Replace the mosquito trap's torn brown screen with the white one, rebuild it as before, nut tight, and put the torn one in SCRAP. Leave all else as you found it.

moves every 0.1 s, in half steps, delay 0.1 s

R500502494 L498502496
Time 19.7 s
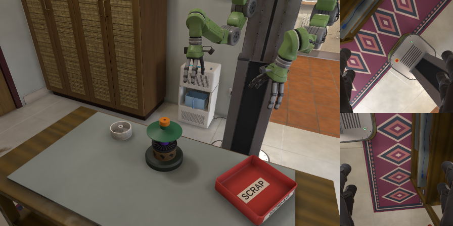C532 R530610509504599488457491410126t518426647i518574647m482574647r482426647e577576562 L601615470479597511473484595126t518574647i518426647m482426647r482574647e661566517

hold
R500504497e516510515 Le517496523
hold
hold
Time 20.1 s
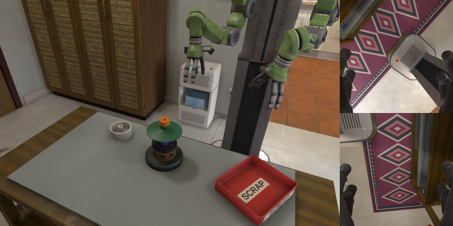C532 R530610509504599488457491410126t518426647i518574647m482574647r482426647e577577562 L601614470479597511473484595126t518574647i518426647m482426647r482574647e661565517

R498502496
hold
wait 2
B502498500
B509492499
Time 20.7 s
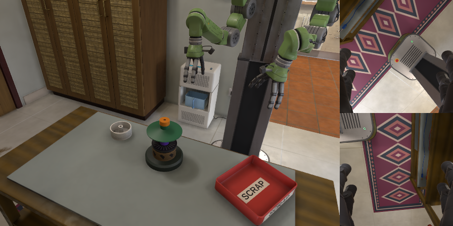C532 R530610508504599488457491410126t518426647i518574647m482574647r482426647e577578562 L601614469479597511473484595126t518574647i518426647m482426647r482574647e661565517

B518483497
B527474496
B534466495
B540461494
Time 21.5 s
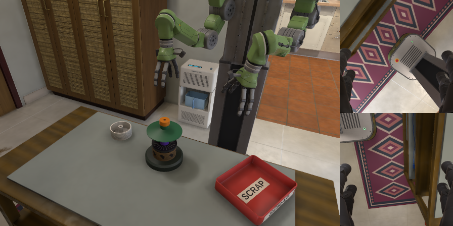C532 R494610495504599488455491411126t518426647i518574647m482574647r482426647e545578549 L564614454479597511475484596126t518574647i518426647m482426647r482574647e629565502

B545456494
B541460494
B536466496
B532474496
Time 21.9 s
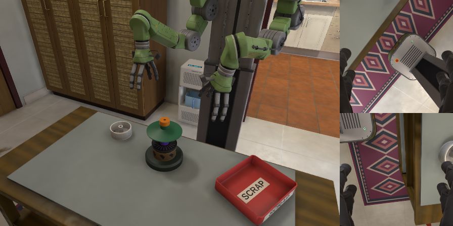C532 R470610487504599489453492412126t518426647i518574647m482574647r482426647e522578541 L538615445480597512477483596126t518574647i518426647m482426647r482574647e604565493

B522481497
B510490498
hold
hold
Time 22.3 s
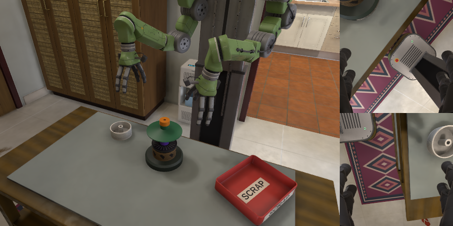C532 R459611483504599488452492412126t518426647i518574647m482574647r482426647e513578538 L527615440480597512478484596126t518574647i518426647m482426647r482574647e594565489

hold
hold
hold
hold
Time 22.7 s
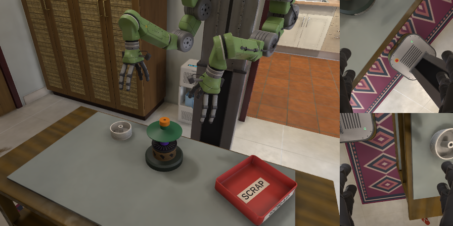C532 R461610485503599488452491412126t518426647i518574647m482574647r482426647e513578538 L530614442479597512478484596126t518574647i518426647m482426647r482574647e594565489

hold
hold
hold
hold
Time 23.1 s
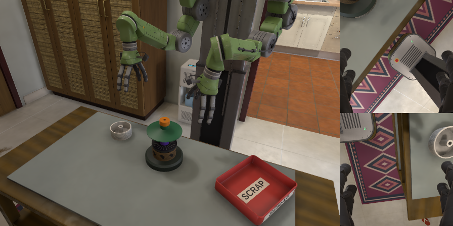C532 R460610484504599488452492412126t518426647i518574647m482574647r482426647e512578538 L528615441480597512478484596126t518574647i518426647m482426647r482574647e594565489

hold
R498514499e498506499 L498514499e498508499
R498530499e498522499 L498530499e500524500
R500542500e500536500 L500542500e500538500
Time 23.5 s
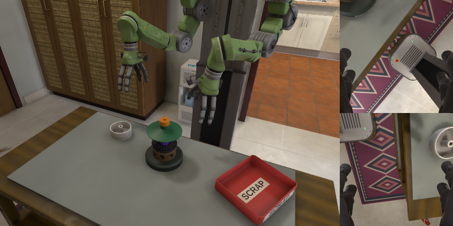C532 R460612484504599488452491412126t518426647i518574647m482574647r482426647e512578538 L529616441480597512478484596126t518574647i518426647m482426647r482574647e594566489

R502544501e500540500 L502542501e500540500
R503536502e500532500 L503534502e500534500
R503520502e500516500 L503520502
hold
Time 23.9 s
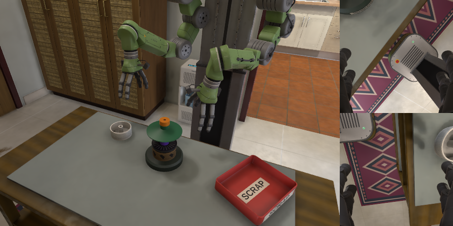C532 R460620484504599488452491412126t518426647i518574647m482574647r482426647e512587538 L529624441480597512478484596126t518574647i518426647m482426647r482574647e594574489

R502502501
hold
hold
R499496494500496500500t500504500i500496500m500496500r500504500 L503498492497500500500t500495500i500505500m500505500r500495500
R494486485502490501500t500510500i500490500m500490500r500510500 L507490478494498501500t500490500i500510500m500510500r500490500
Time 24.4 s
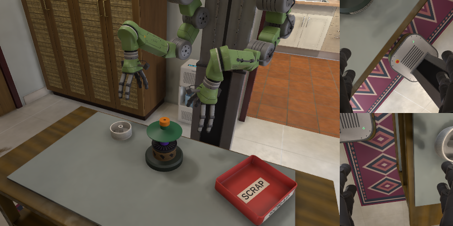C532 R460620484504599488453491412126t518426647i518574647m482574647r482426647e512587538 L529624441480597512478484596126t518574647i518426647m482426647r482574647e594575489

R489474469502480501500t500512500i500489500m500489500r500511500 L513482454487498500500t500488500i500512500m500512500r500488500e493510489
R488464454502470504500t500510500i500489500m500489500r500511500 L517474434482496501500t500490500i500511500m500511500r500489500e490520484
R493458438502464504500t500507500i500489500m500489500r500511500 L522468418478494503500t500493500i500511500m500511500r500489500
R504456427502462504500t500505500i500489500m500489500r500511500 L524464409475494503500t500495500i500511500m500511500r500489500
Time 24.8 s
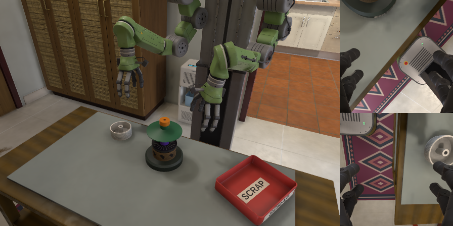C532 R458613476504599491468492406104t518440647i518560647m482560647r482440647e507582533 L531619430479598501476493597104t518560647i518440647m482440647r482560647e593577487

R522460418502462504500t500505500i500489500m500489500r500511500 L525464407473494502500t500495500i500511500m500511500r500489500
R537464412502462504500t500506500i500489500m500489500r500511500 L526464409473494502500t500494500i500511500m500511500r500489500
R550472407502464504500t500507500i500489500m500489500r500511500 L526464409473494502500t500493500i500511500m500511500r500489500
R560478408502466504500t500508500i500489500m500489500r500511500 L525464407473496502500t500492500i500511500m500511500r500489500
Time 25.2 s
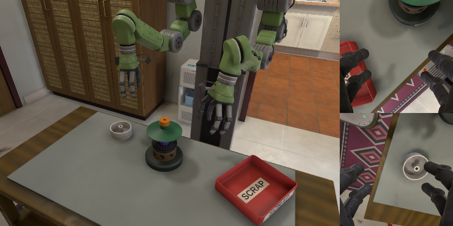C532 R463605459504600494495494400084t518447647i518547647m482547647r482453647e501574523 L536612410478596483472510595083t518553647i518454647m482454647r482546647e591577482

R565482408500468503500t500509500i500489500m500489500r500511500 L525464407473496502500t500491500i500512500m500512500r500488500e492488468
R566482407502470501500t500509500i500488500m500488500r500512500e497488465 L525462407473494502500t500491500i500512500m500512500r500488500e492486468
R565482408502470501500t500509500i500488500m500488500r500512500e501488463 L525462407473494502500t500491500i500511500m500511500r500489500e494486469
R566482407502468501500t500509500i500488500m500488500r500512500e501488460 L525464410475494503500t500490500i500506500m500506500r500494500e493490467
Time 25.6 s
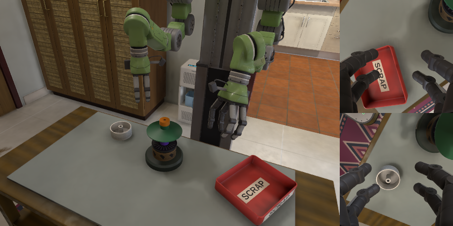C532 R476601439502600497519496402059t518458647i518533647m482533647r482467647e499569510 L541603389477591465468527591058t518542647i518467647m482467647r482533647e589575476

R566482407503468502500t500512499i500494499m500494499r500506499e504488457 L523466416476494501500t500488500i500504500m500504500r500496500e495492468
R566482407503470502500t500512499i500495499m500495499r500505499 L520470427478494503500t500498499i500504499m500504499r500496499
R561482410503472502500t500506500 L515478446483496502500t500496499i500509498m500509498r500491498
R555484421502474501500t500502499i500492498m500492498r500508498 L508488468489498501500t500496500i500500499m500500499r500500499
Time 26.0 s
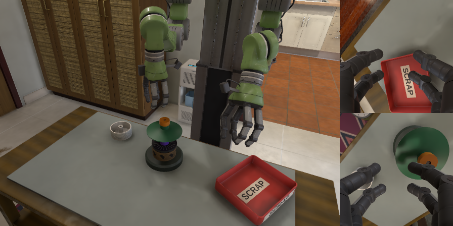C532 R490597420501600500540500409037t518472646i518524646m482524646r482476646e501563494 L546596371478584450464541584043t518533647i518474647m482474647r482526646e588573469

R542490444500480500500t500501500i500499500m500499500r500501500 L504494488t500494499i500504499m500504499r500496499
R525494466497488500500 Lt500499500i500496501m500496501r500504501
R510498487497494500500t500506499i500496499m500496499r500504499 Lt500499500
Rt500501501i500502501m500502501r500498501 Li500496501m500496501r500504501
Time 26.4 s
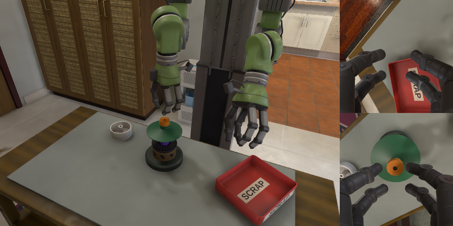C532 R497595408500600501552501414033t518473646i518522646m482522646r482478646e504558482 L547595368478582447464543583037t518528646i518475646m482475646r482524646e588573468

Rt500500501i500500501m500500501r500500501
Rt500504499i500495499m500495499r500505499 L499502502
Rt500502500i500502500m500502500r500498500
hold
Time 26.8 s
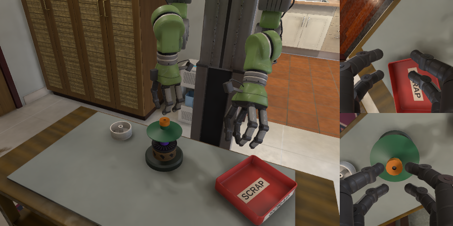C532 R497594408500600500552500415026t518477646i518519646m482519646r482481646e504558481 L547595368478582447464543583039t518527646i518473647m482473647r482527647e588573468

L500502503
R499502504 L499504504
hold
hold
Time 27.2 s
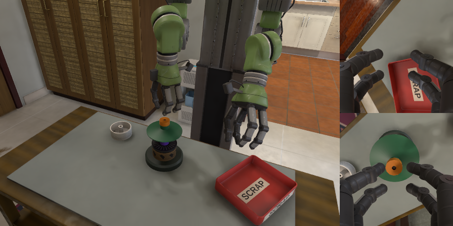C532 R497595408500600500552500415030t518477647i518523646m482523646r482477646e504558481 L547595368478582447464543583039t518527646i518473647m482473647r482527647e588573468

R499502502
hold
R499502502500522500500e498492499 L500500503503486510500
R499500504500558500500e500486500 L500500503510462526500
R499500504500586500500 L500500503514442537500
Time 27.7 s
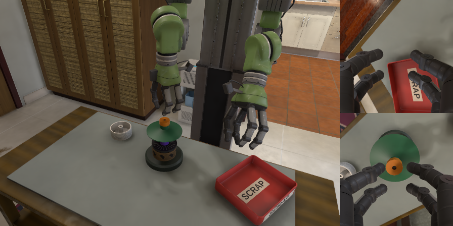C532 R497595408500600500547500412030t518477647i518523646m482523646r482477646e504558481 L546595368478582447460542582039t518527646i518473647m482473647r482527647e588574468

R498502503500596500500 L500500503516436541500
R498502503498598499500 L500502503518436542500
R498502503500598500500 L500502500518436542500
R498502503500598500500 L499500502514448531500
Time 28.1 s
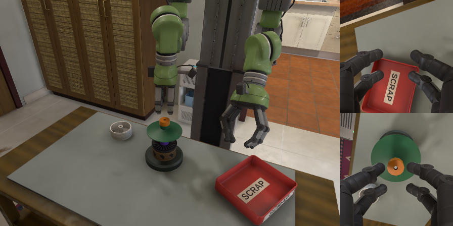C532 R497595409500600500484500401030t518477647i518523646m482523646r482477646e504560481 L547595368478582447420516558039t518527646i518473647m482473647r482527647e588575468

R499500502500596500500 L500500503508474516500
R499500504500576500500
R499500504500540500500
hold
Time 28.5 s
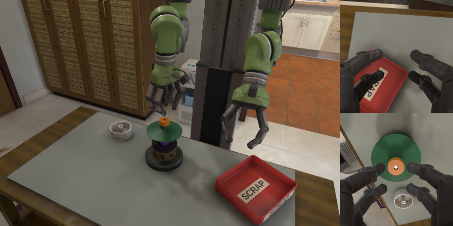C532 R496595409500600500427500432030t518477647i518523646m482523646r482477646e504561480 L547595368478582447408500538039t518527646i518473647m482473647r482527647e588576467

hold
hold
R500510503
R500520503
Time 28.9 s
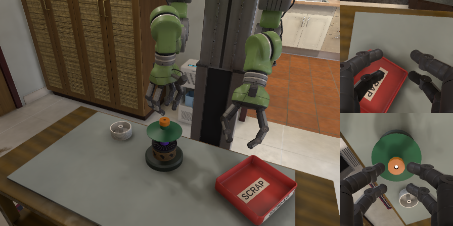C532 R496595409500600501424501435030t518477647i518523646m482523646r482477646e504561480 L547595368478582447408500539039t518527646i518473647m482473647r482527647e588576467

R500534503e500514503
R500542503e499518507
R500544503
R500538503
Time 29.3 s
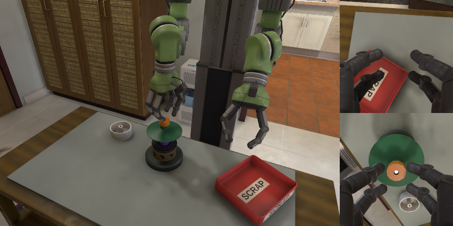C532 R496602409500600501424501435030t518477647i518523646m482523646r482477646e504564481 L547596368478582447408500539039t518527646i518473647m482473647r482527647e588576467

R499528502
R500524503t500503500i500498500m500498500r500502500
R500514503t500505500i500496500m500496500r500504500
R500506503499498502500t500505500i500496500m500496500
